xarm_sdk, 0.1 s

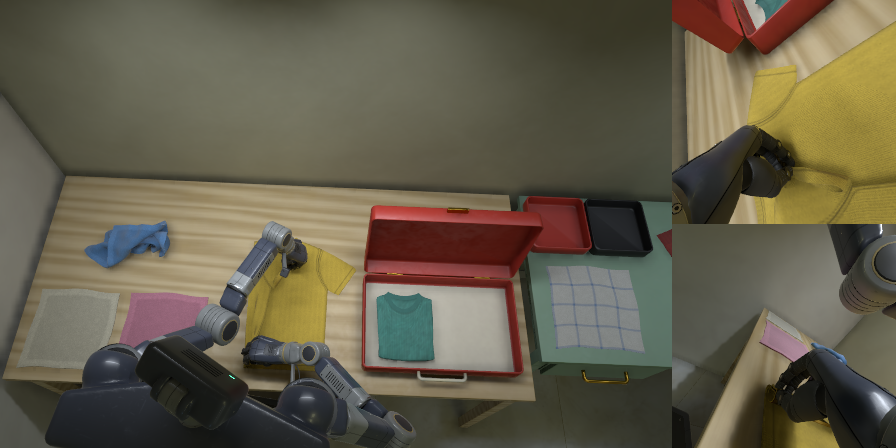R 257 1 807, -6 41 -91, 5 91 41, 0, tips 15 47 121, 22 59 125, 4 56 125, -13 53 122, -27 55 109. L 583 -36 808, -6 42 -91, -33 85 42, 0, tips 17 -46 122, 25 -57 126, 4 -52 124, -12 -51 121, -28 -53 109. Base. Camera -91 -271 2450, 46 6 -89, 17 -99 3
right.set_servo_cartesian([256.9, 0.9, 806.7, 155.7, -4.1, 178.6])
right.set_gripper_position(0)
right.move_thumb(15.3, 47.3, 121.1)
right.move_index(21.6, 58.8, 125.4)
right.move_middle(4.2, 56.4, 125.1)
right.move_ring(-12.7, 52.9, 121.6)
right.move_little(-27.2, 54.8, 109.1)
left.set_servo_cartesian([582.6, -35.5, 807.6, 155.3, 4.9, -161.3])
left.set_gripper_position(0)
left.move_thumb(16.8, -46.5, 121.8)
left.move_index(24.7, -56.9, 126.4)
left.move_middle(4.2, -52.5, 124.3)
left.move_ring(-12.2, -51.2, 121.4)
left.move_little(-27.9, -52.5, 109.4)
base.move(0.0, 0.0, 0.0)

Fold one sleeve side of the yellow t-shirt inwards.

right.set_servo_cartesian([255.9, 0.6, 807.4, 155.7, -4.1, 178.6])
right.move_thumb(15.3, 42.3, 122.1)
right.move_index(20.6, 55.8, 123.4)
right.move_middle(4.3, 57.5, 124.1)
right.move_ring(-12.7, 57.9, 121.6)
right.move_little(-28.2, 59.8, 109.1)
left.set_servo_cartesian([583.0, -35.3, 808.8, 155.3, 4.9, -161.3])
left.set_gripper_position(64)
left.move_thumb(14.8, -34.5, 124.8)
left.move_index(20.7, -57.9, 125.4)
left.move_middle(4.1, -58.5, 125.3)
left.move_ring(-12.2, -59.2, 121.4)
left.move_little(-28.0, -58.8, 109.4)
base.move(0.2, -0.2, 0.0)
